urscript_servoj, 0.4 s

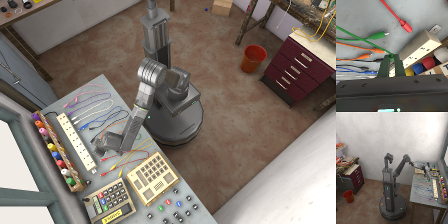R joints 67 41 79 -40 52 -77, 145 -621 49, -38 -41 -83, 57 -81 14, 10. Torso joints 282. Base. Camera 617 -469 1155, -34 23 -91, 60 80 -2
servoj([1.1697, 0.7094, 1.3783, -0.7024, 0.9130, -1.3357])
rq_move(231)
set_torso([0.282])
set_base([0.000, 0.000, 0.0000])

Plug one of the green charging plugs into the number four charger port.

servoj([1.3333, 0.5788, 1.3761, -0.2524, 0.7726, -1.1272])
rq_move(254)
